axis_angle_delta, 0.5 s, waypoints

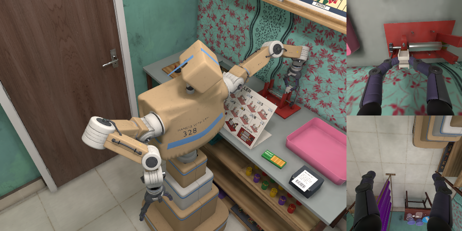R 274 -383 229, 0 0 -100, 0 100 0, 126, tips 0 -74 146, 0 74 147. L 84 782 176, 0 1 -100, -100 2 0, 16, tips 0 16 145, 0 -17 146. Base. Camera 808 -680 1345, -58 43 -69, 60 80 -2

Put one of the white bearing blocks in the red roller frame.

right position: 0.0 0.0 0.0; rotation: 0.36 -0.93 0.01 0.1
left position: -0.1 0.1 -1.5; rotation: -0.63 -0.77 0.00 0.9; gripper: 0.1; thumb: 0.0 -3.2 -1.9; index: 0.0 4.6 -3.2
base: 0.0 0.0 0.0
